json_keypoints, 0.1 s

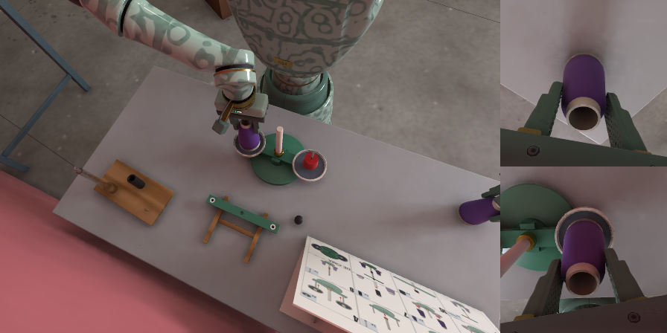R 401 -4 135, -1 2 -100, 17 -99 -2, 45. L 361 597 87, 1 0 -100, -91 -42 -1, 46. Base. Camera 701 192 748, -31 -22 -93, -41 91 -8
{"right": {"points": [402.4, -5.8, 254.5, 396.1, 28.5, 135.2, 406.8, -35.6, 133.9]}, "left": {"points": [360.3, 597.4, 206.8, 331.5, 583.6, 86.6, 390.9, 611.1, 87.0]}, "base": [0.0, 0.0, 0.000]}

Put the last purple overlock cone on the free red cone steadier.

{"right": {"points": [403.0, -5.5, 254.1, 393.9, 39.0, 135.0, 408.1, -45.7, 133.2]}, "left": {"points": [360.9, 592.5, 214.2, 336.6, 580.8, 94.0, 387.4, 604.3, 94.4]}, "base": [0.1, -0.1, 0.000]}
